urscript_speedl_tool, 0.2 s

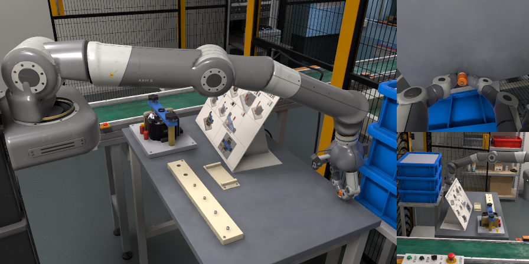R 442 658 885, 14 99 2, -14 0 99, 14, tips 0 -21 176, 30 124 157, 0 16 178, -30 125 157. Camera 1489, 0 46 89, 100 -1 0

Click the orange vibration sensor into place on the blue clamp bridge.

speedl(in_tool([-0.003, 0.000, -0.015, 0.00, 0.00, 0.00]), a=5)
rq_move(255)
set_thumb([0.000, 0.076, -0.039])
set_index([0.000, -0.031, 0.021])
set_middle([0.000, -0.116, -0.071])
set_ring([0.000, -0.020, 0.015])
